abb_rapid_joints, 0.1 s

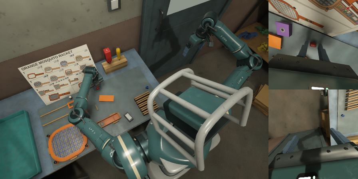R joints 126 74 -99 103 -74 113 -149, 382 -398 325, 0 0 -100, 0 100 0, 110. L joints 73 25 -80 60 -104 84 42, 585 194 32, 0 0 -100, 14 -99 0, 34. Torso joints 379. Base. Camera 28 225 989, 38 -25 -89, -48 -88 3
T_ROB_R: MoveAbsJ [125.6,74.2,-98.7,102.5,-74.4,112.8,-149.3], vmax, fine, tool0;
T_ROB_R: g_MoveTo 110.0;
T_ROB_L: MoveAbsJ [73.2,25.4,-80.3,59.8,-104.1,84.4,42.1], vmax, fine, tool0;
T_ROB_L: g_MoveTo 33.9;
Set_torso [379.3];
Set_base [0.0,0.0,0.0];

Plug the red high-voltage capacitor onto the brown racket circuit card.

T_ROB_L: g_MoveTo 1.8;
Set_base [-0.1,0.1,0.0];
